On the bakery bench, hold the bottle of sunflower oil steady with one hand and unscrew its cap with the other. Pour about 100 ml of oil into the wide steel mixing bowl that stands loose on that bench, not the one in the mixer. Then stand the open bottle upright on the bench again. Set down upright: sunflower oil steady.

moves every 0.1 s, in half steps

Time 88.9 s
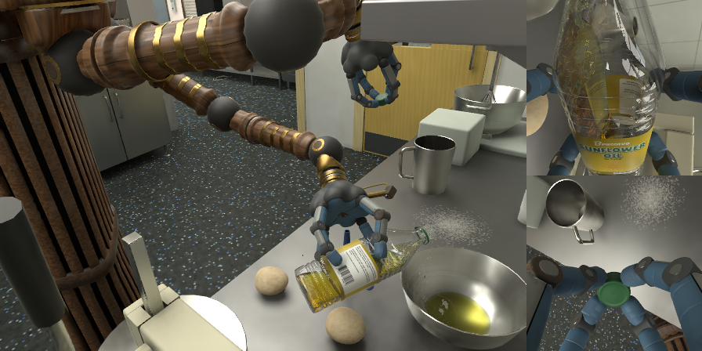C528 R571574487540591513418542461030t500475677i524499676m500525676r475499676e503513382 L532620382507540409560425472099t500559678i560493678m507441678r444506678e459589527

L488480526510502464500e500512536
L486480532508504464500e496516538
L484484542506504466500e496518546
L482484552504508466500
L480482558504510466500
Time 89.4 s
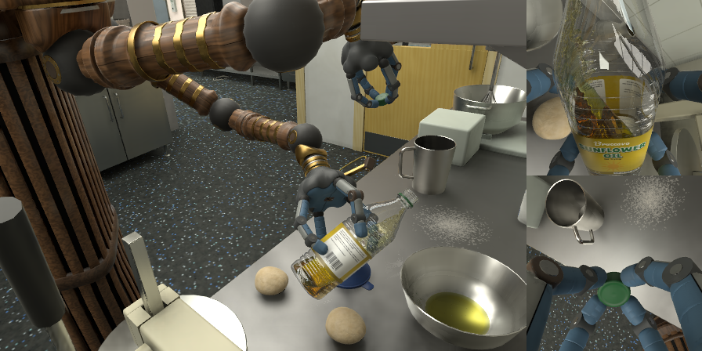C528 R571574487540591513418542462030t500475677i524499676m500525676r475499676e502513382 L529616393519543412530412464099t500559678i560492678m507441678r444506678e457595541

L478484564502512468500
R496502502 L478486568500514468500
R496518498498502504500 L478488572500516468500
R496540494498504506500 L478486574502516468500
R498564492498506510500 L478486576502516468500
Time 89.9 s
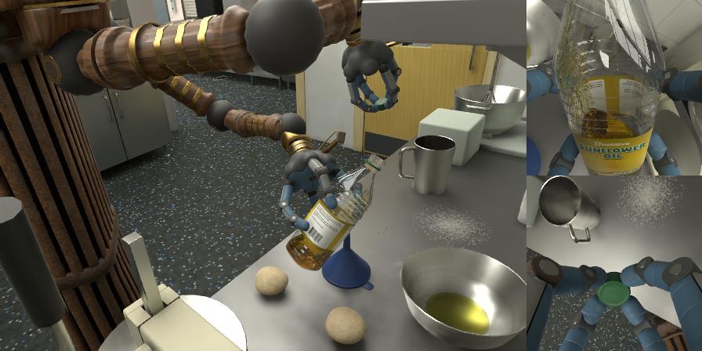C528 R571578487538592512416540462030t500475677i524499676m500525676r475499676e503516383 L524612411522538410495409460098t500559678i560492678m506441678r444506678e451602560

R496582490498508514500e510542512 L476488578500518468500
R496592490498510514500e510544514 L476488578500518470500
R496596488498510514500e510554514 L476486580500518470500
R496596488496510516500i481499490e510556518 L476486580500520468500e486502532
R494598488496510516500e510554522 L476488578500520468500e466510554
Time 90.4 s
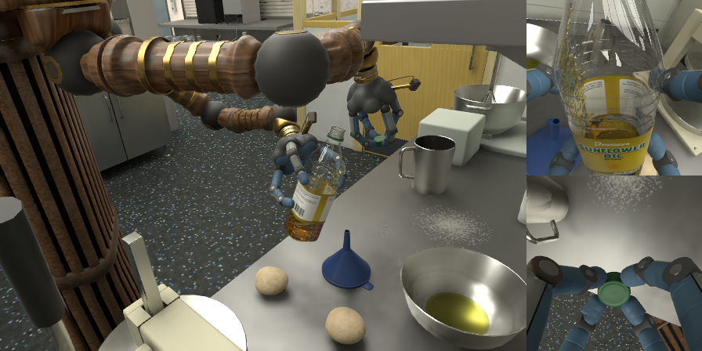C528 R570604483525597507408526469030t500475677i525499676m500525676r475499676e505528386 L518609433518533408460417462098t500559678i560492678m506441678r444506678e441607578

R494598488498508516500e508556522 L478494578498516470500e464512554
R496596488498508514500e506556522 L480500576500516472500e464512546
R498596486496510514500e506554526 L482514572500516472500
R496598486496510516500e506560532 L486532564500516476500
R496596488498510516500e504558532 L494550542500512486500
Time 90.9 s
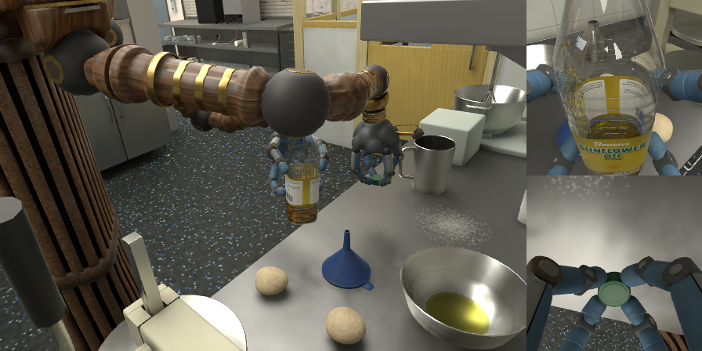C528 R570633479510599502403510477030t500475677i525499676m500525676r475499676e506544391 L513612453514529405434432469098t500559678i560492678m506442678r444506678e428613590

R496594488498510514500e504554534 L500564522500506494500
R498582490498508510500e502548532 L504572510
R498566492498506506500 L504568504
R496546498 L502556502t500479495i468508492m494531492r529493492
R496530502500500500500 L500546504
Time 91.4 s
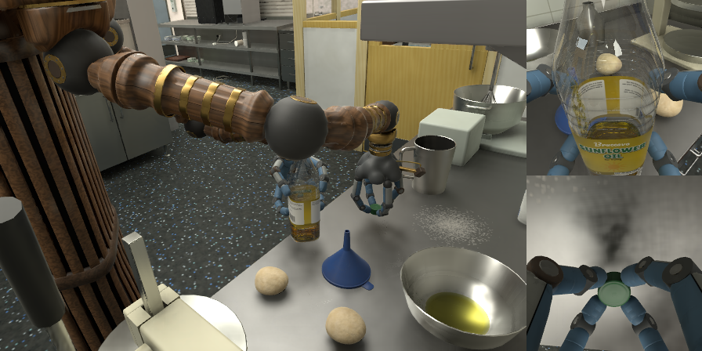C528 R569655477500600500401500484030t500475677i525499676m500525676r475499676e506555397 L514630455512528405431434471098t500559678i560491678m506442678r444507678e422618586

R498522500 L498532504
R496522500 L498522502t500479495i468509491m494531491r530493491
R496522502 L498520502
R498518502 L496516502
R498510500 L496508502
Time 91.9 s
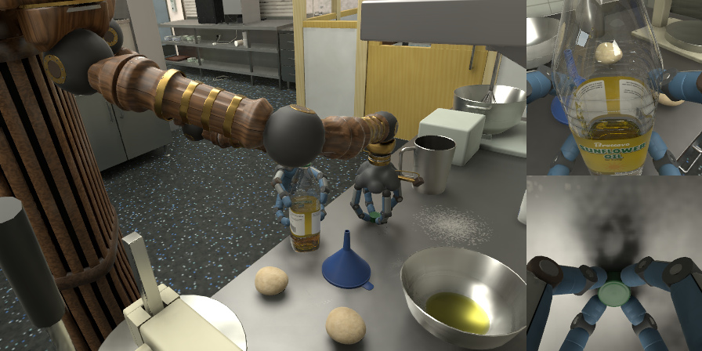C528 R569661477500600500401500484030t500475677i525499676m500525676r475499676e505559399 L514638456513529405431434471096t500558678i559491678m506442678r444507678e420620584

hold
hold
hold
L498496502
hold
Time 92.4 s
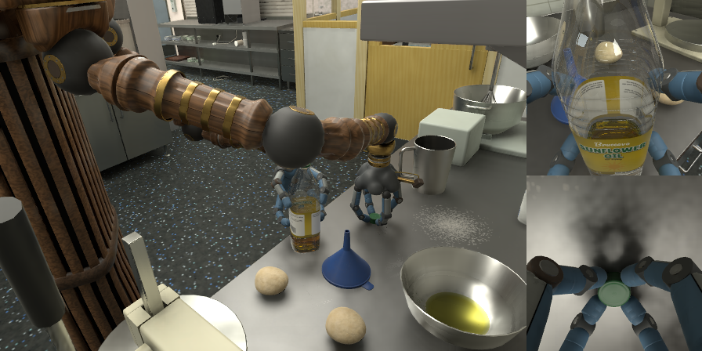C528 R569662476501600500401501484030t500475677i525499676m500525676r475499676e505560399 L514638456513529405431434471096t500559678i559491678m507443678r444507678e421620584

hold
hold
hold
hold
hold
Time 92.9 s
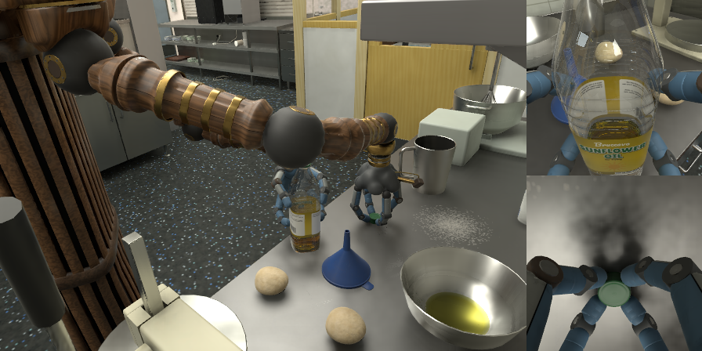C528 R569662476501600500401501484030t500475677i525499676m500525676r475499676e505560399 L514638456513529405431434471096t500559678i559491678m507442678r444507678e421620584

hold
hold
hold
hold
hold
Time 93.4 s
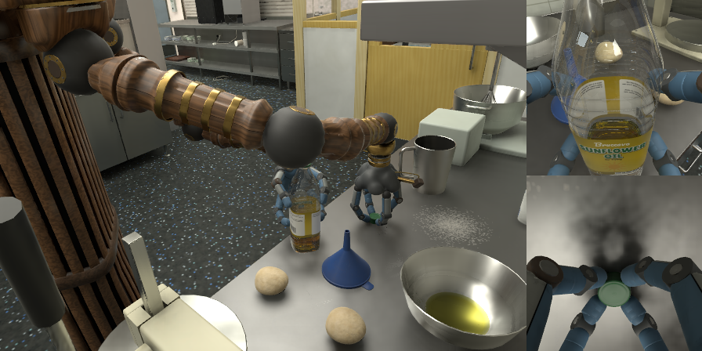C528 R569662476501600500401501484030t500475677i525499676m500525676r475499676e505560399 L514638456513529405431434471096t500559678i559491678m507442678r444507678e421620584

R498500502 Lt500482496i474504494m496525494r524496494
R498502502t500513493i485499492m501484492r515497492 Lt500493498i490503498m498510498r509498498
Rt500504498i495500498m500494498r505499498 L498500502t500501500i500501500m500499500r499500500
Rt500499500i501500500m500501500r499500500 L498502502t500502500i501501500m500499500
Rt500499500i501500500r499500500 Lt500502500i502501500m499498500r498498500
